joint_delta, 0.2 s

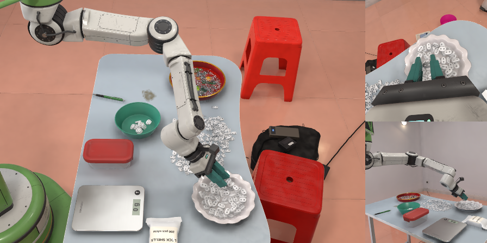R joints 45 90 111 81 -42 -55 94, 464 -672 85, 31 -67 -68, -91 -42 0, 23. Torso joints 310. Camera -227 -1106 1182, 52 46 -72, 70 -72 4

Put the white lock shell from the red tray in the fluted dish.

R529490514465506530506490 T495
